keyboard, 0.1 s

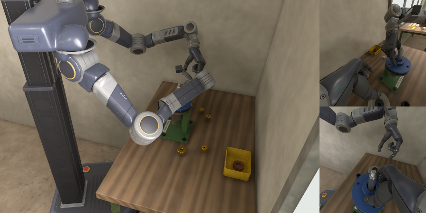R 101 631 955, -47 87 15, 30 0 96, 34, tips 15 13 125, 15 79 125, 7 45 63, -10 43 56, -22 42 50. L 163 595 1105, -36 87 -33, -68 0 73, 38, tips 15 -10 125, 15 -83 125, 6 -43 74, -10 -40 66, -21 -40 59. Base. Camera 821, 1 58 81, 100 -2 0

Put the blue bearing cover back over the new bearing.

R> f2 x16 L> x1
